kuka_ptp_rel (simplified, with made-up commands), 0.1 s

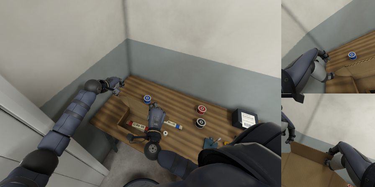R joints -18 19 -33 114 -89 -69 107, 434 -234 249, 79 -32 -53, 36 -46 81, 0, tips 17 41 123, 24 55 127, 7 53 126, -10 41 57, -22 40 52. L joints 46 1 -50 68 38 -48 3, 624 -119 244, 10 -25 -96, -72 65 -24, 44, tips 15 -17 124, 23 -76 125, 6 -76 125, -10 -40 66, -22 -39 59. Torso joints 896. Base. Head -24 50. Camera 118 -30 803, 59 -26 -76, -41 -91 0

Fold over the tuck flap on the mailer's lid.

R: PTP_REL {A1 0.70, A2 0.30, A3 -1.28, A4 -3.43, A5 -4.73, A6 -1.70, A7 3.02}
R: SET_thumb({thumb_x -0.9, thumb_y -0.5, thumb_z -0.2})
R: SET_ring({ring_x 0.2, ring_y 1.2, ring_z -1.4})
R: SET_little({little_x -0.4, little_y 0.9, little_z -0.8})
L: PTP_REL {A1 -0.02, A2 0.04, A3 0.01, A4 0.08, A5 0.00, A6 -0.02, A7 0.01}
L: GRIP(43.5)
